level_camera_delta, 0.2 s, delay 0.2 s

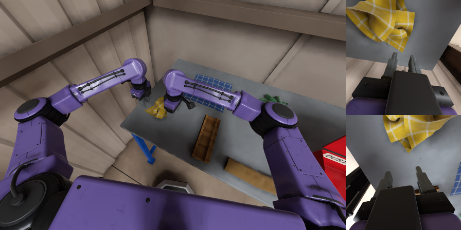R 6 513 356, 0 100 -1, 49 1 87, 60. L -150 513 425, 0 100 0, -45 0 -89, 30. Base. Head 9 56. Camera 600, 0 83 56, 100 0 0

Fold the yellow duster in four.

R498514525500498500500 L508513510501511500500 E500499
